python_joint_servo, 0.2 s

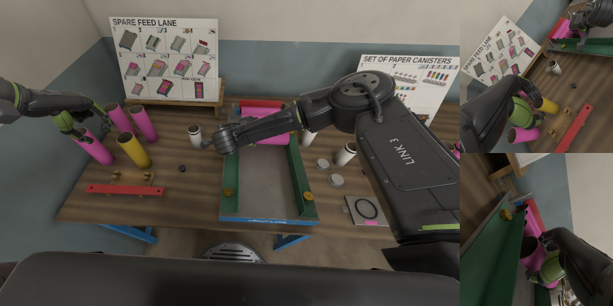R joints 91 3 -121 93 41 -97 95, 524 -64 112, 20 -54 -82, 97 -3 25, 47, tips 14 14 124, 23 75 125, 6 77 125, -10 43 56, -22 41 51. L joints 98 97 -80 127 96 -68 6, 362 353 289, -1 0 -100, -91 42 0, 30, tips 15 -24 124, 23 -69 125, 6 -69 125, -10 -40 66, -21 -39 60. Torso joints 470. Base. Head 3 55. Camera 95 6 608, 57 3 -82, 5 -100 0
right.servo_j([1.597, 0.057, -2.118, 1.624, 0.720, -1.689, 1.666])
right.gripper.move(0.047)
right.move_thumb(0.014, 0.014, 0.124)
right.move_index(0.023, 0.075, 0.125)
right.move_middle(0.006, 0.077, 0.125)
right.move_ring(-0.010, 0.043, 0.056)
right.move_little(-0.022, 0.041, 0.051)
left.servo_j([1.702, 1.696, -1.392, 2.213, 1.682, -1.188, 0.106])
left.gripper.move(0.030)
left.move_thumb(0.015, -0.024, 0.124)
left.move_index(0.023, -0.069, 0.125)
left.move_middle(0.006, -0.069, 0.125)
left.move_ring(-0.010, -0.040, 0.066)
left.move_little(-0.021, -0.039, 0.060)
torso.move(0.470)
base.move(0.000, 0.000, 0.000)
head.move(0.051, 0.958)

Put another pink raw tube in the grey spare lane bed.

right.servo_j([1.584, 0.054, -2.122, 1.618, 0.710, -1.688, 1.671])
right.gripper.move(0.032)
right.move_thumb(0.015, 0.032, 0.121)
right.move_index(0.023, 0.066, 0.123)
right.move_middle(0.007, 0.068, 0.123)
right.move_little(-0.021, 0.041, 0.051)
left.servo_j([1.702, 1.697, -1.391, 2.213, 1.684, -1.190, 0.106])
left.move_little(-0.021, -0.040, 0.059)
